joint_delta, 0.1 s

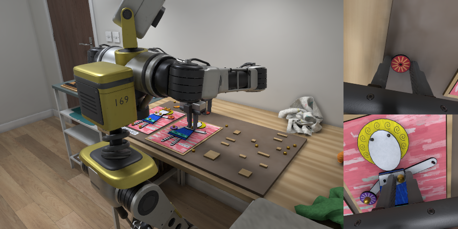R joints 81 10 -102 99 79 -78 87, 355 29 44, 0 0 -100, 8 -100 0, 19. L joints 82 13 -106 52 95 -72 -47, 566 115 24, 0 0 -100, -100 -8 0, 34. Torso joints 391. Base. Camera -427 -668 555, 63 67 -40, 72 -70 -3

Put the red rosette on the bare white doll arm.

R505501505504505495501508 L499500500499500501500495 B500500500
